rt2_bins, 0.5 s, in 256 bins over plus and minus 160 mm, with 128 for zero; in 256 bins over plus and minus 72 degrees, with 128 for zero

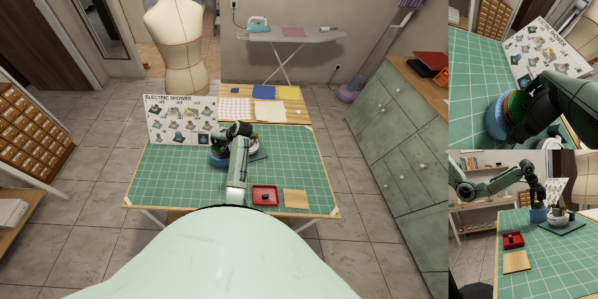R 658 52 980, -1 0 -100, 72 70 -1, 71, tips 20 -5 149, 20 117 150, 8 52 89, -13 48 79. Camera 103 3 1750, 58 3 -81, 5 -100 0

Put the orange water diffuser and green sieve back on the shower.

0 128 128 128 128 128 128 129 128 135 128 128 121 128 128 128 128 128 128 128
